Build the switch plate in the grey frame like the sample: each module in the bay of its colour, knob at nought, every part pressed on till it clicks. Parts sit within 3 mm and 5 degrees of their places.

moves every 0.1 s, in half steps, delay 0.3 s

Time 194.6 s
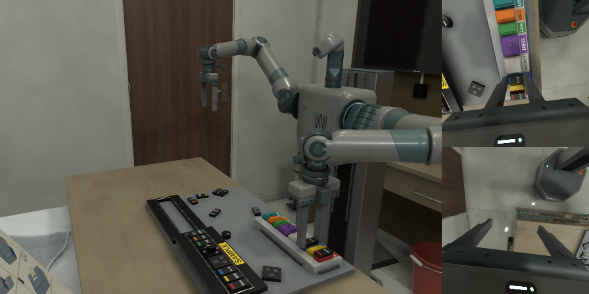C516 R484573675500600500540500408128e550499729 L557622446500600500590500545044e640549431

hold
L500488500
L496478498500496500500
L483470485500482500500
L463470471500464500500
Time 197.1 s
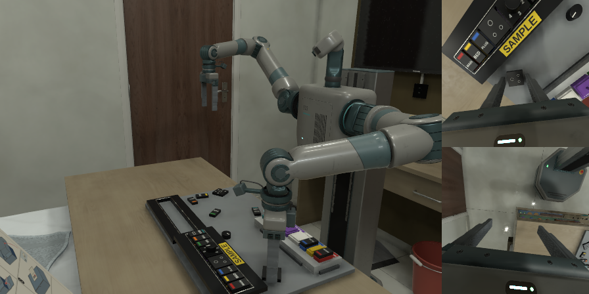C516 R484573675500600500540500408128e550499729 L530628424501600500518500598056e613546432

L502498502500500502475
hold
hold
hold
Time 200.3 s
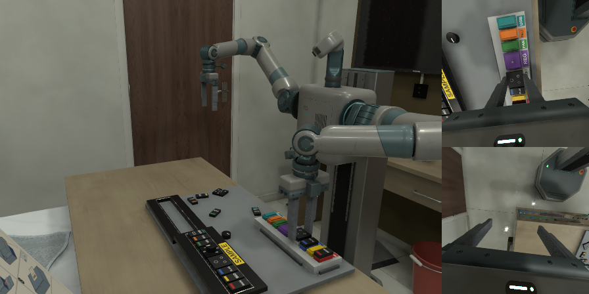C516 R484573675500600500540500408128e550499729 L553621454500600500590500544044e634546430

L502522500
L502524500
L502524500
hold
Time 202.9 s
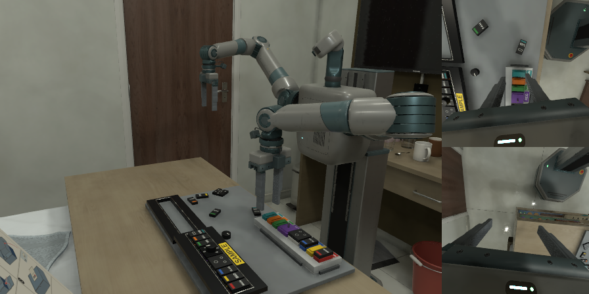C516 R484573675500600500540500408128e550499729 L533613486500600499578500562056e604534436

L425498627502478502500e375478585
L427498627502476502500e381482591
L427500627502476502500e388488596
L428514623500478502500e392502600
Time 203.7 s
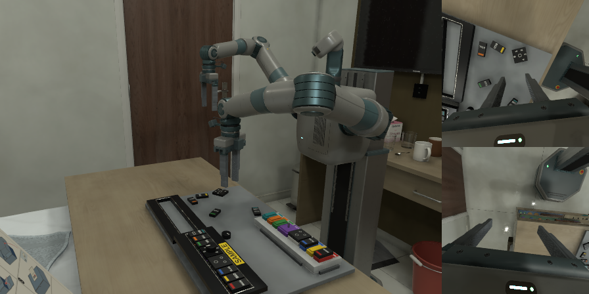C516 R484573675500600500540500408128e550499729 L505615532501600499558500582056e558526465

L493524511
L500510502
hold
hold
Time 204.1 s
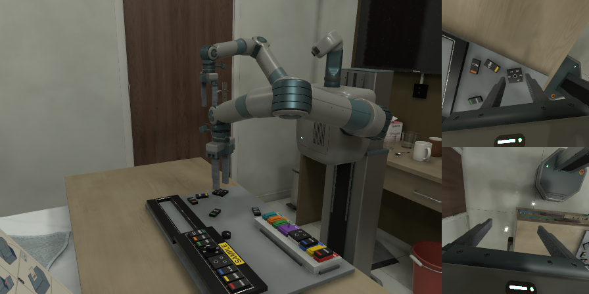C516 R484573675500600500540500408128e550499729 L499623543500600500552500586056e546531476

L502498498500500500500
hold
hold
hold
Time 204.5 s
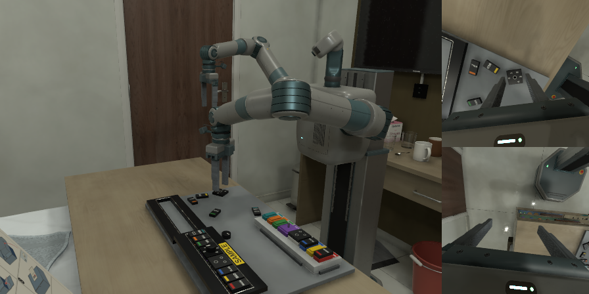C516 R484573675500600500540500408128e550499729 L499624543500600500552500586056e546531477

hold
hold
L504500498
hold
hold
L504498498
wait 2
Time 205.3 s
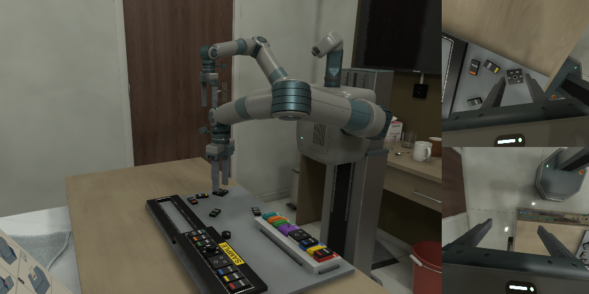C516 R484573675500600500540500408128e550499729 L499624543500600500552500586056e546532476

hold
L502512500
L502526500
L502530500
L502524500
L502512500
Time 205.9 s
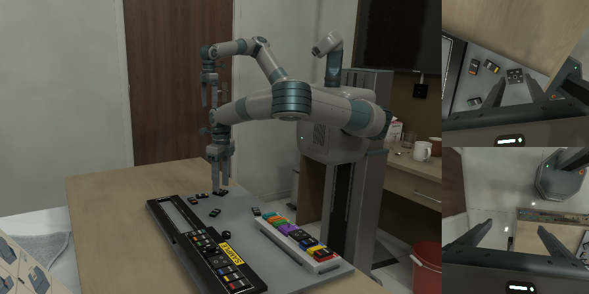C516 R484573675500600500540500408128e550499729 L499625543500600500552500586056e546532476

hold
hold
L502498500500502500475
hold
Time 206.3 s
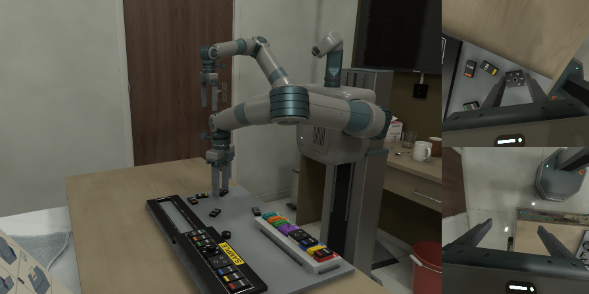C516 R484573675500600500540500408128e550499729 L499629543500600500552500586056e545535476

hold
hold
hold
hold
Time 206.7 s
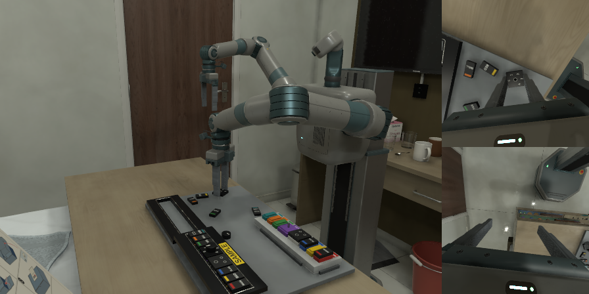C516 R484573675500600500540500408128e550499729 L499629543500600500553500585044e545535476

L504482498
L505462494
L518434474500504500500
L532420451500510500500
L553422417500516500500e576458429
L569438394500522500500e595470412
L578464377500524500500e608488402
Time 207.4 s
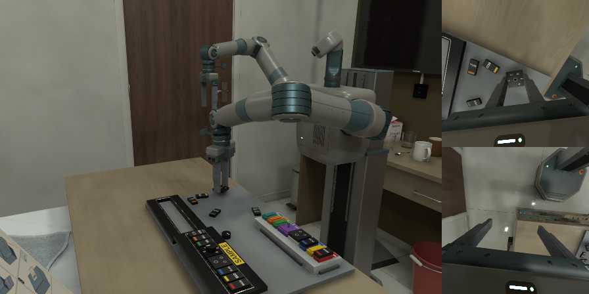C516 R484573675500600500540500408128e550499729 L500624542500600500553500585044e547532475

L581484373500526498500e612506404
L581496373500526498500e617518410
L581498373500526498500e623522415
L581498373500526500500e630524423
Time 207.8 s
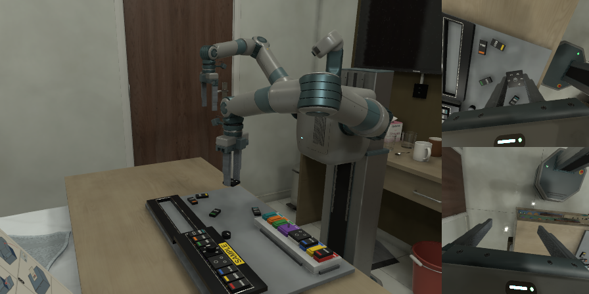C516 R484573675500600500540500408128e550499729 L510612525499600500563501578044e563526460

L583498372498526500500
L583500372498526500500
L583502372498526498500
L579504375498526498500e631538461
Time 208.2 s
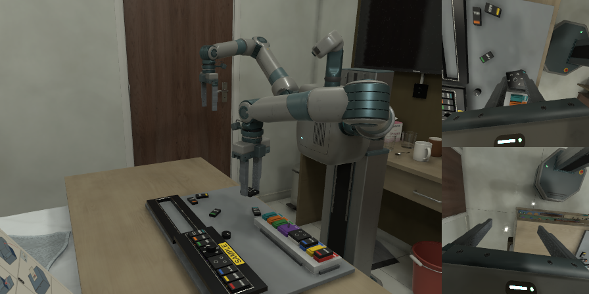C516 R484573675500600500540500408128e550499729 L524612502500600501575500566044e586529444

L574510383498524498500e618536472
L558514409498518500500e593530482
L541516436498512500500
L521512466
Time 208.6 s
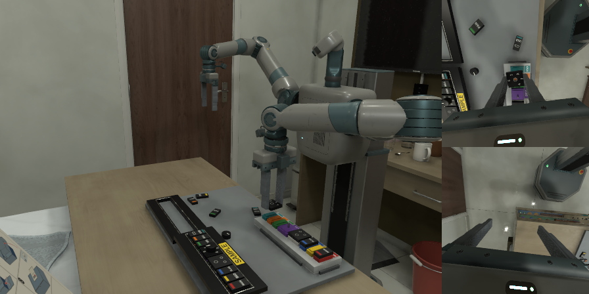C516 R484573675500600500540500408128e550499729 L539612479500600501585500553044e611536434

L509508487
L504502498500502500500
hold
L502498502500500500500
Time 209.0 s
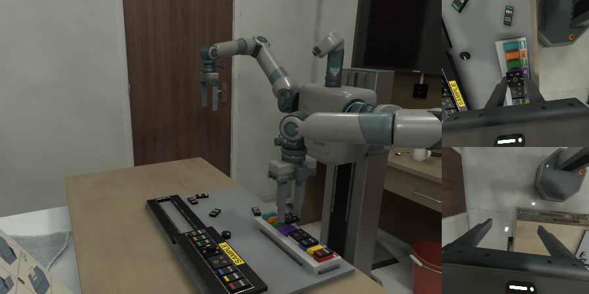C516 R484573675500600500540500408128e550499729 L547615465500600500589500545044e625541431

hold
hold
hold
hold
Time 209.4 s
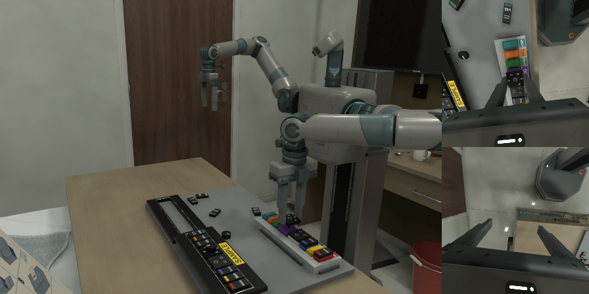C516 R484573675500600500540500408128e550499729 L548615465500600500589500545044e626541431

hold
L502500500
L500502500
L500506500500502500500
L500508500
L502510500
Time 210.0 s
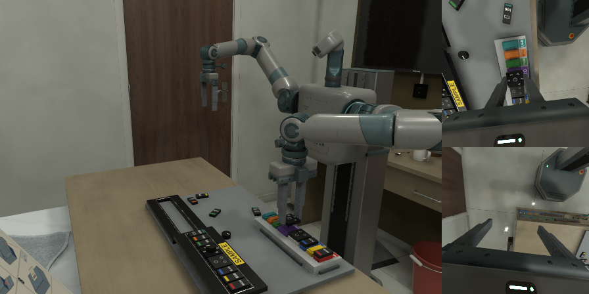C516 R484573675500600500540500408128e550499729 L547616465500600500589500545044e625541431

L502512500
L502512502
L502512502
L502512500
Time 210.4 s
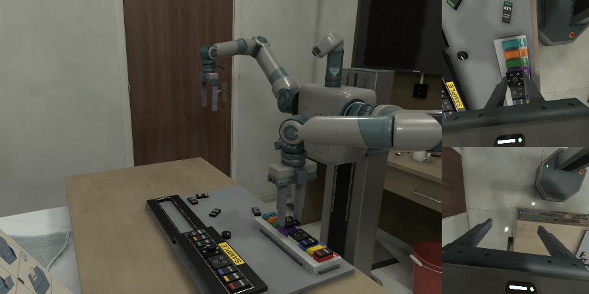C516 R484573675500600500540500408128e550499729 L547617465500600500590500544044e625542431

L502512500
L502512500
L502512500
L502512500
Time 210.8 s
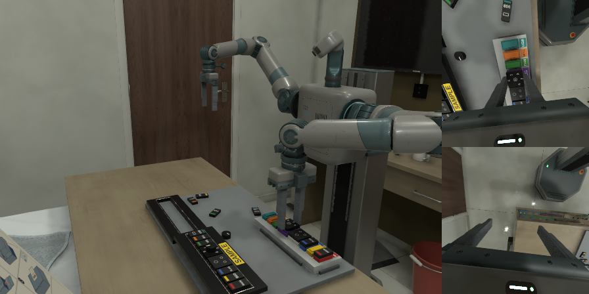C516 R484573675500600500540500408128e550499729 L547620465500600500590500544044e625543431

L502516500
L502520500
L502524500
L502526500
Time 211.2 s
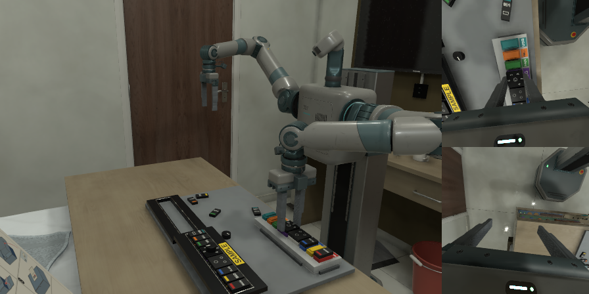C516 R484573675500600500540500408128e550499729 L547621465500600500590500544044e624544431

hold
hold
L502512500
L502500500
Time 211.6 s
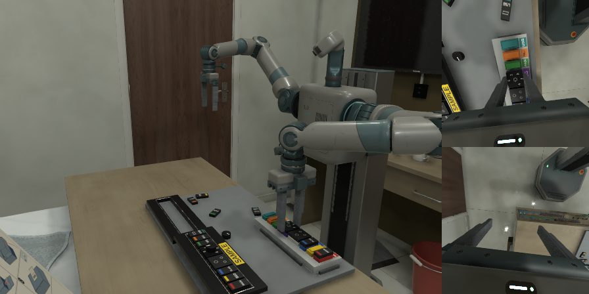C516 R484573675500600500540500408128e549499729 L547621465500600499590500544044e624544431

L502498500
L502498500500500502512
hold
L504496502
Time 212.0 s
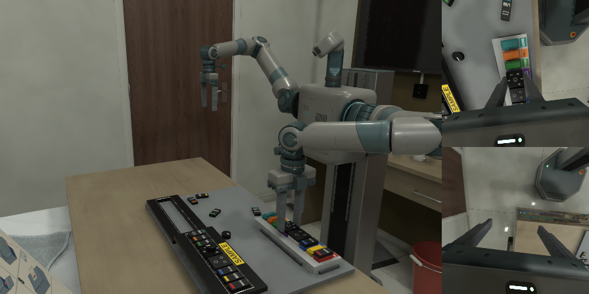C516 R484573675500600500540500408128e549499729 L547621465501600500590499544044e624544431

L502482502
L496468504500498500500
L477458516500492500500e470472507
L455460532500482500500e443464511
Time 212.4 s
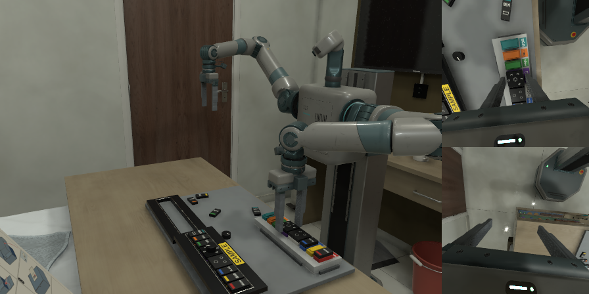C516 R484573675500600500540500408128e550499729 L547621465500600500590500544056e624544431

L424472555500472500500e403456520
L400486571500464500500
L385494582500458500500
L379498587500456500500
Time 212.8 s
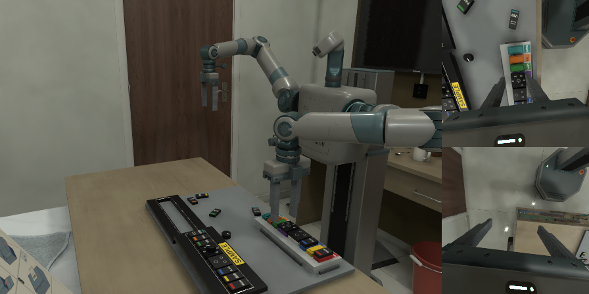C516 R484573675500600500540500408128e550499729 L542615469500600500586500550056e620540432

L379500587502456502500
L381502585500456502500e363482566
L383514582500458502500e370490571
L390528578500460502500
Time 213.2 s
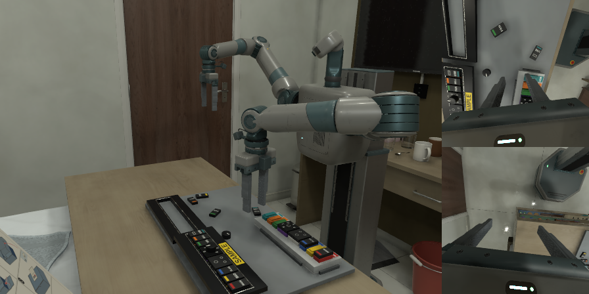C516 R484573675500600500540500408128e550499729 L521614483501600500571500571056e596534438

L413544562500468502500
L441550541500478502500
L470540521500488502500
L489526507
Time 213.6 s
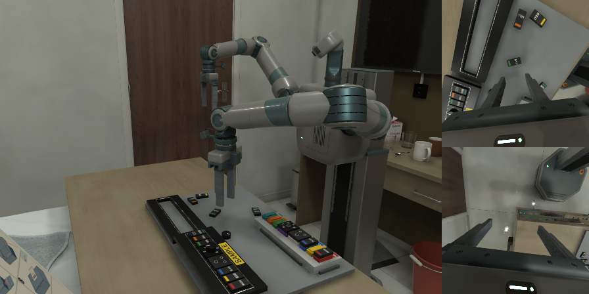C516 R484573675500600500540500408128e550499729 L500617498501600500550500586056e572532451

hold
hold
hold
L502514498
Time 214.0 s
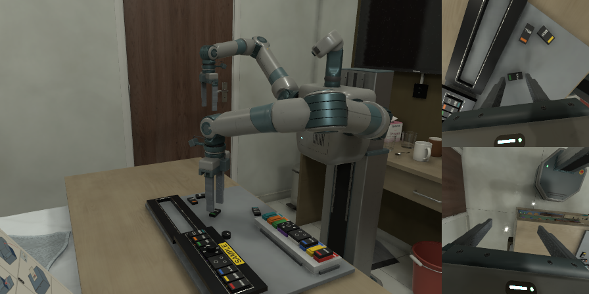C516 R484573675500600500540500408128e550499729 L494624502501600500543500590056e563536456

L502526498
L502530498
L502524498
L504514500
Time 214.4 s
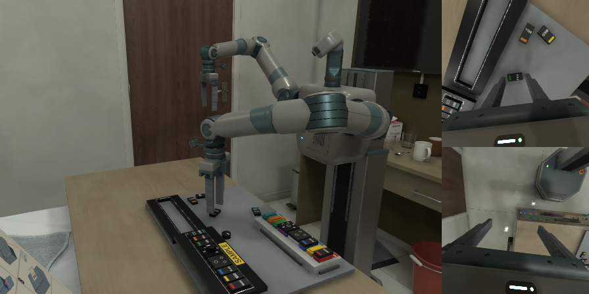C516 R484573675500600500540500408128e550499729 L494625502500600500544500590056e563536456

hold
hold
L502498498500500502475
hold
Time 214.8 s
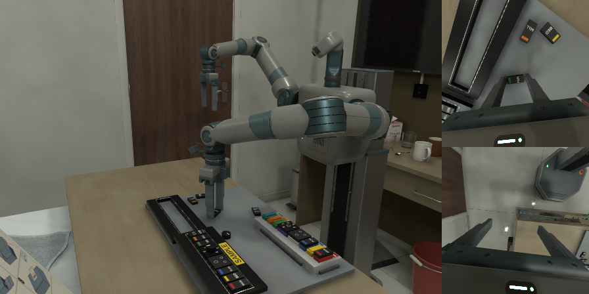C516 R484573675500600500540500408128e550499729 L494629502500600500544500590056e562539456

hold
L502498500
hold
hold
